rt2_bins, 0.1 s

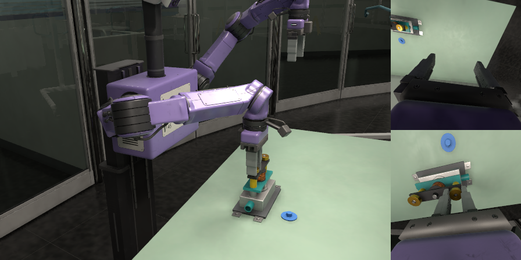R 475 -158 134, 0 0 -100, 2 -100 0, 27. L 476 241 393, 0 0 -100, 0 100 0, 94. Base. Camera 793 -1079 609, -45 82 -35, 88 47 -3

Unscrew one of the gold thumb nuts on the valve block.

0 128 128 128 128 128 171 192 128 128 128 128 128 128 0 128 128 128
